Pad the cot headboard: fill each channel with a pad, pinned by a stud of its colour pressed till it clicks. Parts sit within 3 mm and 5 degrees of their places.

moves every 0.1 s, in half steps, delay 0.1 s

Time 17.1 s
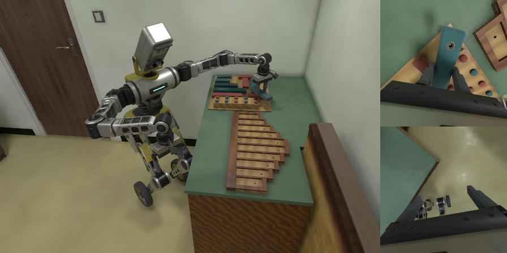C537 R462688442500600500423500436110e392643456 L592693585500600501415501447043e543652635

L462500393499454502500e525490445
L463498394500454500500e525486435
L463502394500454500500e523490431
L464500393498454499500
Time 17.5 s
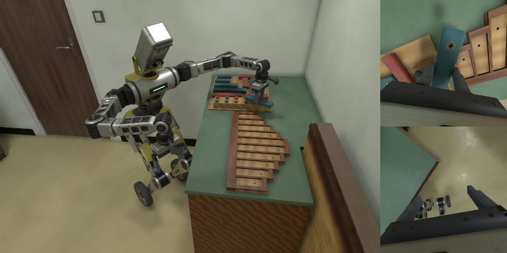C537 R462688442500600500423500436110e392643456 L584693562500600501437501422043e548650622

L462500393499454502500
L463500394500456500500
L465508401500458500500
L469518412498462499500
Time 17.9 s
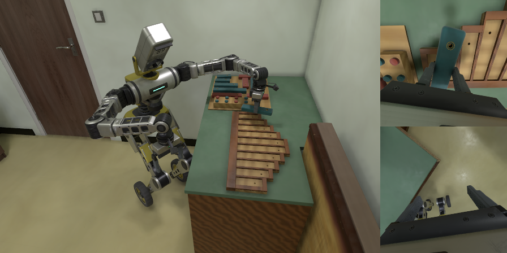C537 R462688442500600500423500436110e392643456 L576693540500600501466501406043e551649604

L477530434498474499500
L484538456500486500500
L494536476
L498528490
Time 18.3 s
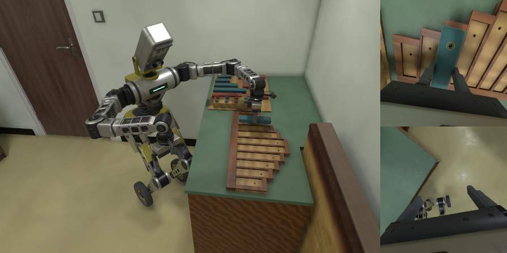C537 R462688442500600500423500436110e392643456 L571700527500600501482501402043e551651595

L500516497
hold
hold
hold
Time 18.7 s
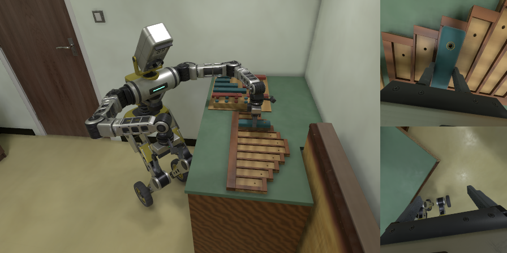C537 R462688442500600500423500436110e392643456 L571703526500600500482500402043e551652595

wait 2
L500508500498498496500
L503518500496498492500
L503520500498498493500
L500514500
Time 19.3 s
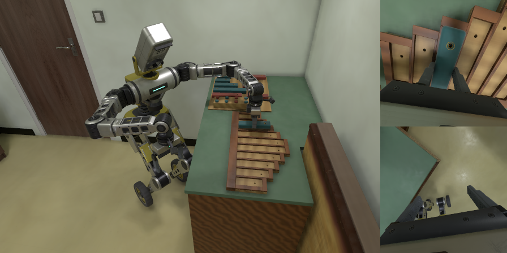C537 R462688442500600500423500436110e392643456 L572706526504600499483500401043e551653597

L496508499
L494506501500500503500
L497510500501500506500
L500516500502500507500
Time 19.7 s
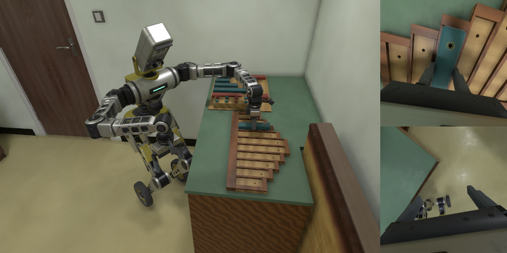C537 R462688442500600500423500436110e392643456 L571707526503600499483500401043e551654596

L500512500501500506500
hold
hold
L499508502500500500510
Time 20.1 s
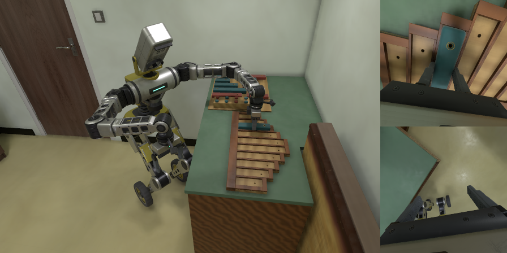C537 R462688442500600500423500436110e392643456 L571708526500600499483499401043e551654596

L499508502501500498504
L500502500
L501492498
L501482498
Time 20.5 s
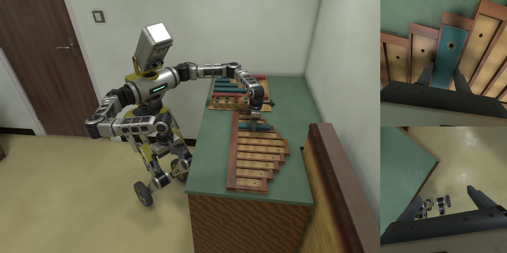C537 R462688442500600500423500436110e392643456 L571709526500600500483500401047e551654596

L498470499
L499462504
L496448523
L493440549500498503500
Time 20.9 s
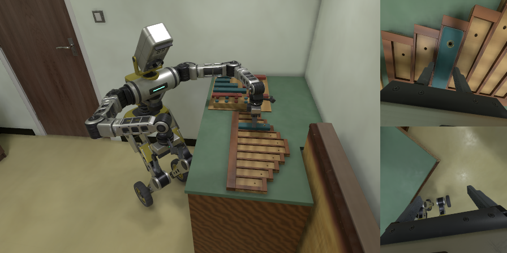C537 R462688442500600500423500436110e392643456 L571700528500600500483500401047e551651597

L489454579
L487478601500498503500
L485494609502496504500
L485498612501496506500
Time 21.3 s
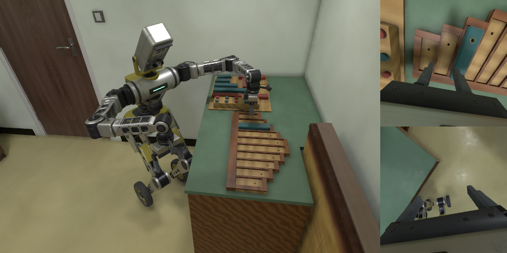C537 R462688442500600500423500436110e392643456 L568694547499600500485500401047e550651616

L485500612501496506500
L484502614
L483500611502498504500
L483500611502496504500
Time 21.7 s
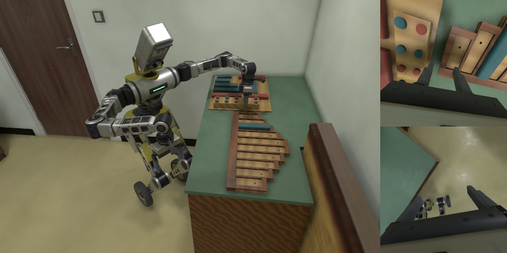C537 R462688442500600500423500436110e392643456 L565694571496600500487499401047e542653638

L483500611502496504500
L485500612502496504500
Re500498500 L485500612501496506500e433516572
L483502611501496506500
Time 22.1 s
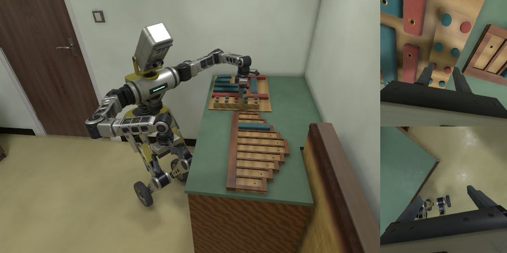C537 R462688442500600500423500436110e392643456 L562694595493600500490500400047e528655655

L483502611
L483500611502498504500e423490556
Re500500500 L483500611502496504500e419466547
L485500609502496504500e421452539
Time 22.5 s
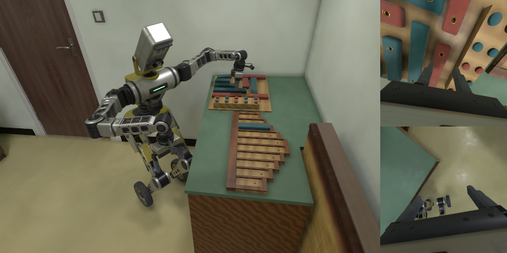C537 R462688442500600500423500436110e392643456 L558694619490600500493499400047e511653667

L486500611502496504500e423446530
L486498611500496503500e427452523
L485498612500496503500
L483500611500496503500
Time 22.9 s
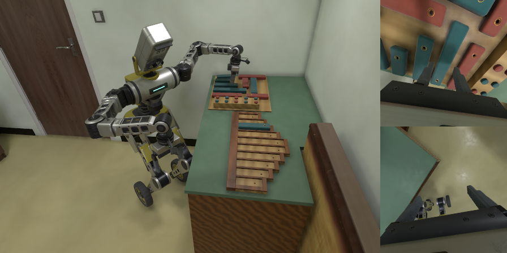C537 R462688442500600500423500436110e392643456 L555694643488599500495499400047e496644672

L483500611502496504500
L483500611
L486500611502498504500e473500504
L485502609502496504500e485504503
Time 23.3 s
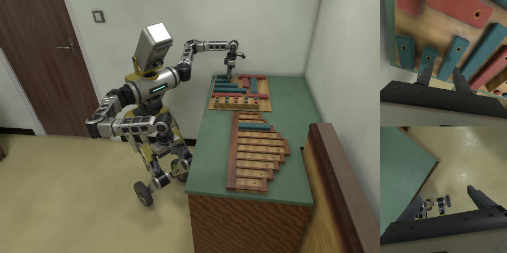C537 R462688442500600500423500436110e392643456 L552694666485599500498500400047e488643674

L485504602e490502502
L487508594500498503500e494502501
L490518575500498503500
L494526555
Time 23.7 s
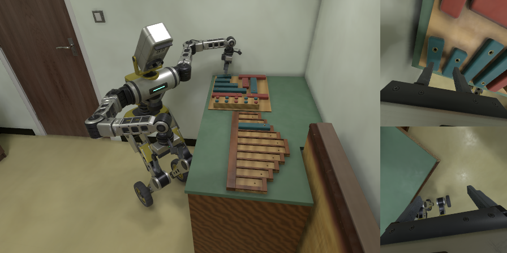C537 R462688442500600500423500436110e392643456 L549696686483598499500499400047e487644674

L497526532
L499524514
L499516504
hold
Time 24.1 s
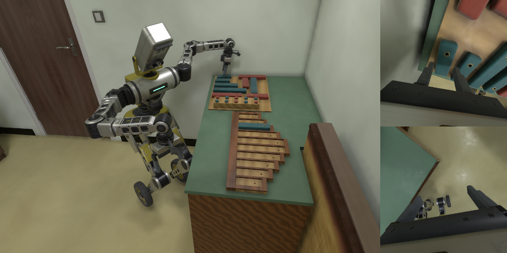C537 R462688442500600500423500436110e392643456 L548701691483598500500500400047e488645674

L500502500
hold
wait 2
L501512498500498500509
L500526497
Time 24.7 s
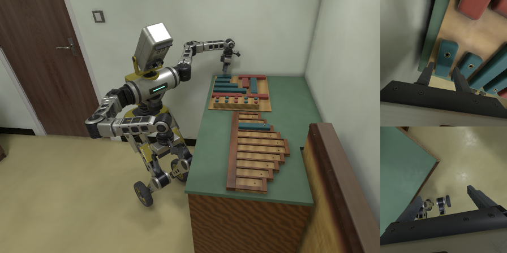C537 R462688442500600500423500436110e392643456 L548702690483598500501500400052e488646674

L500534497
L500532500
L500524500
L500516500
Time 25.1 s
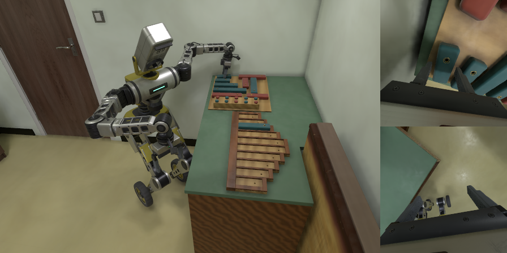C537 R462688442500600500423500436110e392643456 L548708690482598500501500400056e488648674

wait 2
L500500500
hold
L500500500500500500460
L500500500500500500460
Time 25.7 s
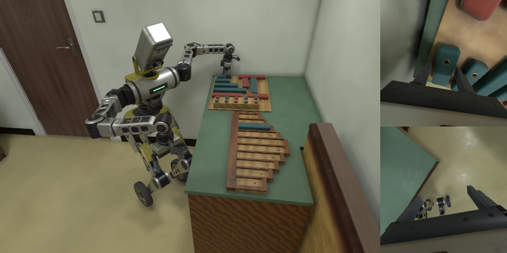C537 R462688442500600500423500436110e392643456 L548709690483598500501500400056e488648674

L500500500500500500460
L500500500500500500490
L500498500500500500490
L500488500500500500490e497504500
L500476500
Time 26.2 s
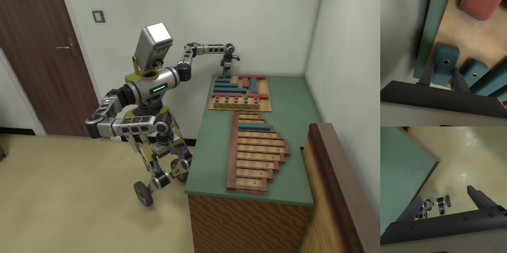C537 R462688442500600500423500436110e392643456 L548709690483598500501500400043e488648674

L500462500
L500450497
L504440477
L508440450500502500500e499462494
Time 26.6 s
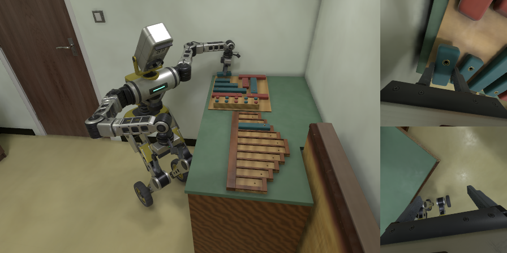C537 R462688442500600500423500436110e392643456 L548700690483599500501500400043e487644674

L514458421500504500500e505464494
L515480401500504500500e509476495
L517494392500504500500e517490496
L518498390499504502500e525498495
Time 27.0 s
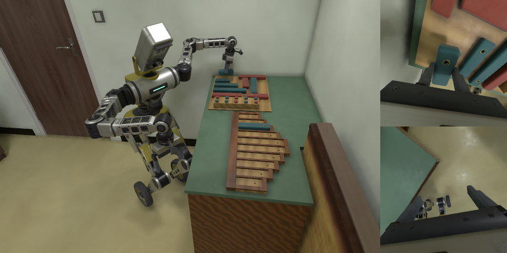C537 R462688442500600500423500436110e392643456 L551692672483599501498501400043e489639673

L518500390499504502500e534502494
L518502390497504500500
L517500392498504499500
L517500392500504500500
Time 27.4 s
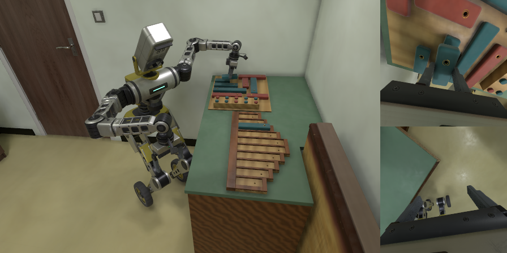C537 R462688442500600500423500436110e392643456 L555692649483598501495500400043e497639671

L518500390500504500500e563510480
L520500392499504502500e566514477
L518500393497506500500e572520469
L517500392
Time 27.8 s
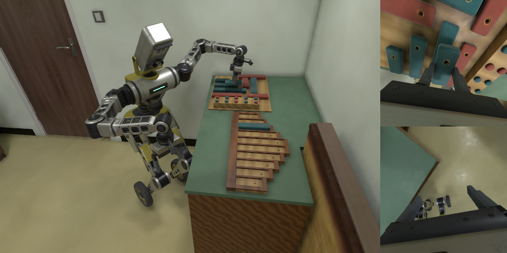C537 R462688442500600500423500436110e392643456 L559692626482598502492500400043e512641666

L518500390500504500500
L517500392500504500500
L517500392500506500500
L517500392
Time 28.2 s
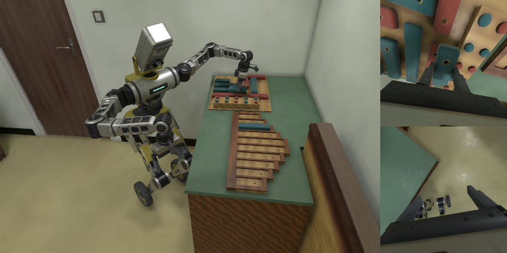C537 R462688442500600500423500436110e392643456 L562692602482598502489500401043e528648654

L518502390498504499500
L518502390498504499500
L517500392500504500500e562534406
L518500393500504500500
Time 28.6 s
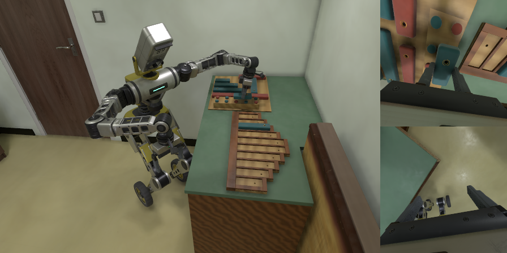C537 R462688442500600500423500436110e392643456 L566693579482598503486500401043e543657636

L516508402498504499500
L515520413498504499500
L511532436
L507538457
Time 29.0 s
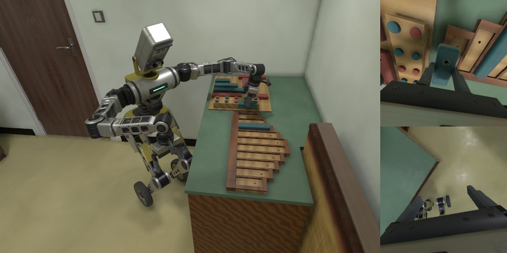C537 R462688442500600500423500436110e392643456 L569695559483598503483500401043e549661619

L502536478
L500528490500502500500
L501516498
L502506501500500500500
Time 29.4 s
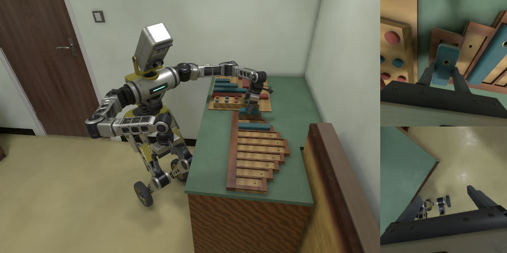C537 R462688442500600500423500436110e392643456 L570702555483598503482500402043e549663617

hold
L500500500
hold
hold
L498508499499498492500
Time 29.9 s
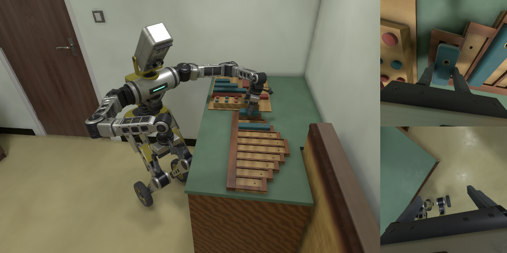C537 R462688442500600500423500436110e392643456 L570702555483598503482500402043e549663617

L497516500497496487500
L499518502498498490500
L499516502
L497510500
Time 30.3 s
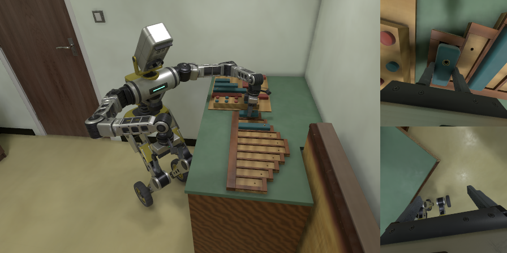C537 R462688442500600500423500436110e392643456 L569706555489599502484500401043e549663620

L494506501500500503500
L497510500501500508500
L500514500501500511500
L500512500501500508500
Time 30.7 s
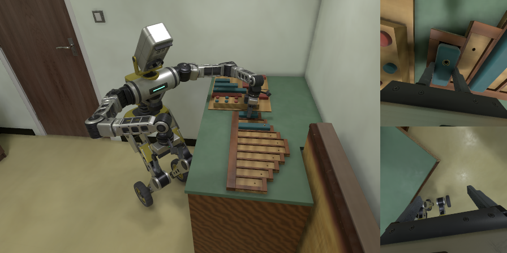C537 R462688442500600500423500436110e392643456 L569708555484599502484499401043e549664619

L498508499
hold
hold
L498506499500500500510
L498506499500500500504
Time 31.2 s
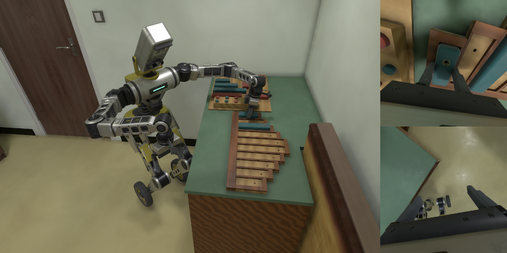C537 R462688442500600500423500436110e392643456 L569708555483598503484500401048e549664618

L500500500
L502486501
L500474500
L500468500
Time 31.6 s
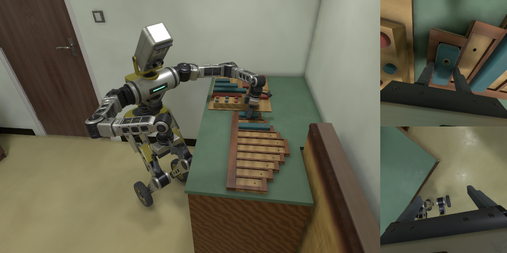C537 R462688442500600500423500436110e392643456 L569706555483598502484500401047e549664618

L505456512501500498500
L512444536500500497500
L520448563499500494500
L530468590499500492500
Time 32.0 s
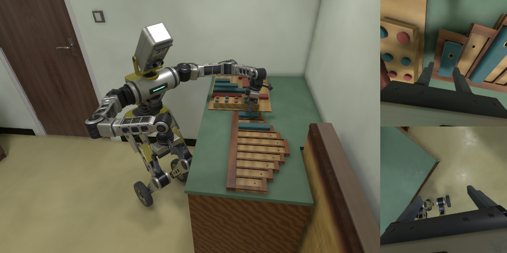C537 R462688442500600500423500436110e392643456 L571695562485599502484500401047e548660623

L535488602499500489500
L536498607497500487500
L536500607497500487500
L537500609497502487500
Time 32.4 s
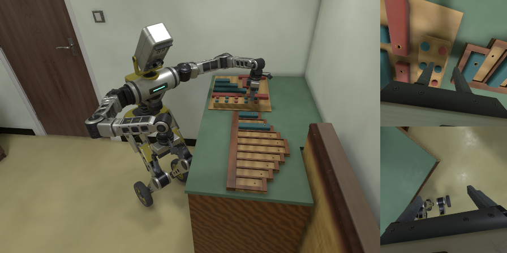C537 R462688442500600500423500436110e392643456 L579694584494600501484500401047e540655640

L538500607499502489500
L536500607500500487500
L536500607499500486500
L536500607497500487500e452478546
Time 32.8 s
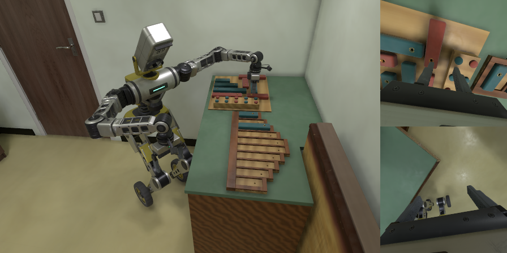C537 R462688442500600500423500436110e392643456 L587694607503600499483500402047e530648653

L537498606497500487500e461486535
L537500606497500487500e462488531
L537500609499500486500e466490526
L536500607500500487500
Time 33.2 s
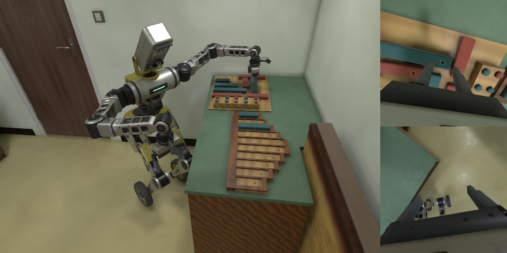C537 R462688442500600500423500436110e392643456 L595694630512599497483499402047e522646660

L536498607499500489500
L536498607497500487500
L536500607499500486500
L537500606499500486500
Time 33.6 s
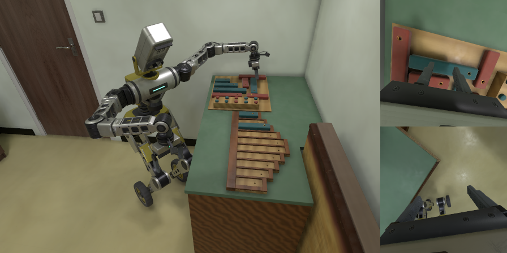C537 R462688442500600500423500436110e392643456 L602694653521598496482499402047e519645662

L537500603500500487500
L535504596499500489500
L529512581499500492500
L521522562501500493500
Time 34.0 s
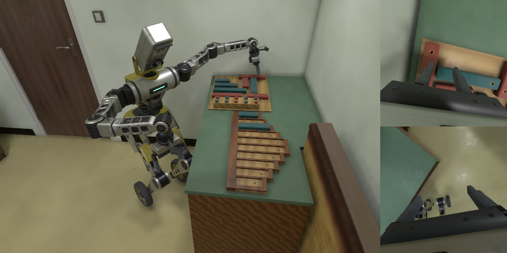C537 R462688442500600500423500436110e392643456 L609695674528596494482499402047e524647658

L515528538
L509526520500500497500
L506518508
L502510504
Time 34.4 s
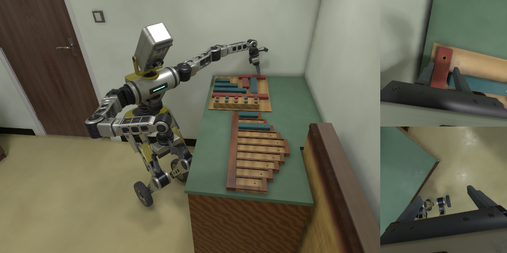C537 R462688442500600500423500436110e392643456 L612700679531595494482500402047e528650655

hold
hold
hold
hold
L500516497502502501510
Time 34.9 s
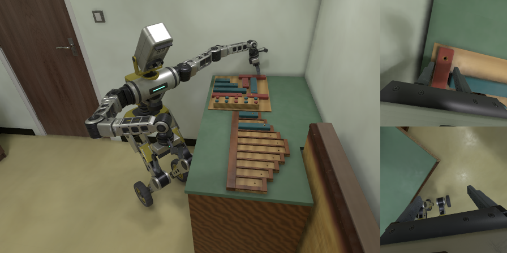C537 R462688442500600500423500436110e392643456 L612700680531595494482500402047e528650655

L500530497
L500534497
L500530497
L500524500
